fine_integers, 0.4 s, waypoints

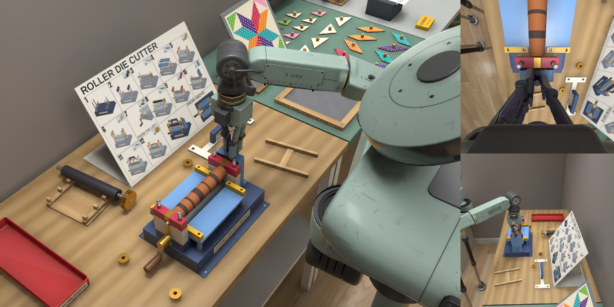R 591 -151 176, 0 0 -100, 100 0 0, 12. Base. Camera 58 607 1022, 42 -60 -68, -81 -58 1
59108,-15116,17576,22252,22167,-12,1203,0,0,0

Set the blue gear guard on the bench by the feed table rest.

59110,-15119,18273,22241,22185,-8,7,-6,-12,0
